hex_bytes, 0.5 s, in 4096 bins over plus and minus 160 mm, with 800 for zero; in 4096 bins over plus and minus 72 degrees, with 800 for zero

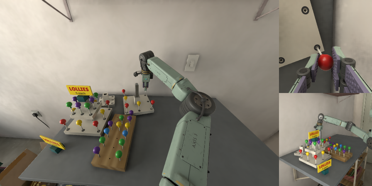R 47 357 637, 2 96 29, 6 -29 95, 22. Base. Camera 472, 0 54 84, 100 0 0

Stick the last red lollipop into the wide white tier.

8017E6855800800800B71800800800
